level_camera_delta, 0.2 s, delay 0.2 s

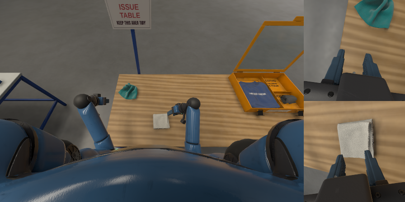R 150 722 303, -41 91 11, 91 40 12, 40. L -340 627 360, 0 86 50, 100 0 0, 39. Base. Head 0 60. Camera 893, 0 87 50, 100 0 0

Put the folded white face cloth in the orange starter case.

R457541497497503476509 L500500500 B500500500 E500499
